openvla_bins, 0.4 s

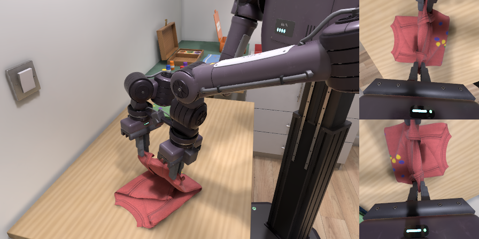R -111 96 780, -1 88 48, -71 34 -62, 8. L -12 146 695, -15 80 59, 70 -33 63, 7. Base. Camera 595, -1 -86 -51

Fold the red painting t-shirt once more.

113 152 125 142 135 116 19 113 152 124 143 136 115 10 128 128 128
